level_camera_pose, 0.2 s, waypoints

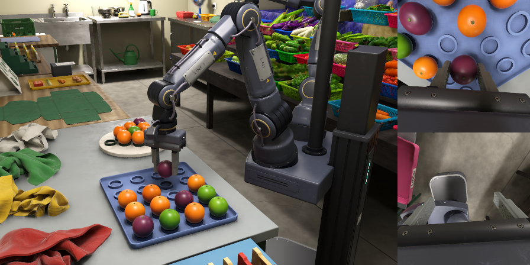R 220 256 1728, 0 100 0, 58 0 81, 110. L -93 513 1004, 0 100 0, -92 0 38, 48. Base. Camera 586, 0 37 93, 100 0 0
R555564682500600500558500581110 L477628501500600500408500538048 B500500500

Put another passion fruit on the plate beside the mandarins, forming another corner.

L469627512500600500412500547045
